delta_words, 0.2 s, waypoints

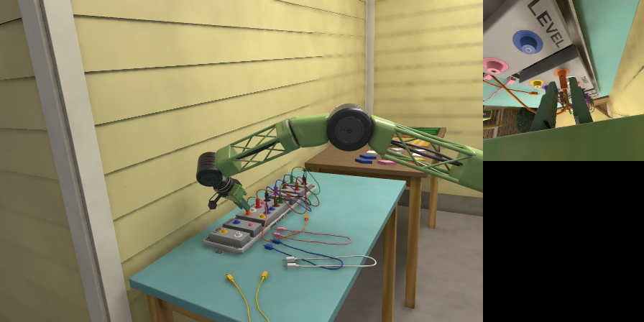R -26 513 1234, 44 79 42, -68 -1 74, 22. Base. Camera 1400, -2 26 97, 100 8 0

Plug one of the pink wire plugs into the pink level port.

R left 10 up 38 near 9 tipnear 4 ccw 1 tipleft 5 B500500500
